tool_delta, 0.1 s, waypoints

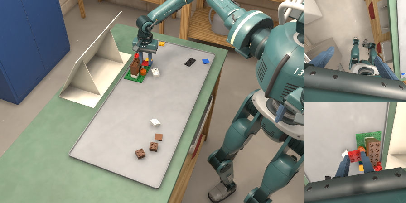R -34 976 1150, 0 100 -1, -97 0 24, 31. L 394 685 509, 0 100 0, -56 0 83, 110. Base. Camera 1089, 0 74 67, 100 0 0

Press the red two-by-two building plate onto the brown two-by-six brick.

R466529490500500501470 L500500499 B500500500
